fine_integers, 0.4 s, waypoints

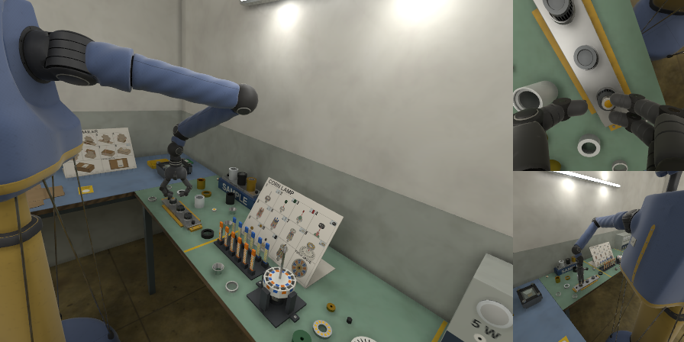R 447 -463 66, 0 -1 -100, -8 100 -1, 32, tips 0 -28 159, 15 27 160, -15 27 161. Base. Camera -832 -721 730, 93 -12 -36, -9 -99 10
44715,-46331,6585,-1311,31387,-111,3222,0,-2774,15853,1517,2656,16006,-1517,2741,16067,0,0,0

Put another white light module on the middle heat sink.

42162,-61967,8851,-3587,31279,-68,3392,0,-2867,15847,1517,2767,16000,-1517,2769,16034,5,10,4
